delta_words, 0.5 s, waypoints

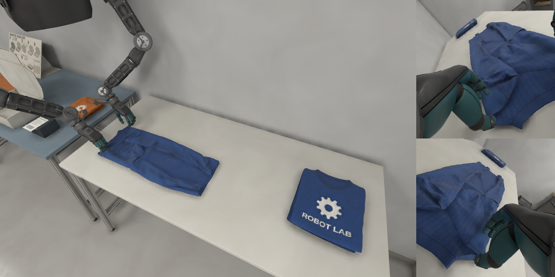R -585 890 880, 4 100 -1, 90 -4 -44, 45, tips 15 16 124, 21 77 126, 4 76 125, -12 77 122. L -497 888 1074, 3 100 -2, -90 4 44, 45, tips 14 -17 124, 22 -77 126, 3 -77 126, -13 -77 122. Base. Camera 1745, 0 69 73, 100 0 0

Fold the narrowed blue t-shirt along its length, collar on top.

R left 7 down 27 away 6 tipnear 1 tipright 2 close 1t501501500i500499500m500500500r500500500 L left 9 down 27 away 3 tipnear 1 tipright 2 close 2t501500500i500500500m500500500r500500500
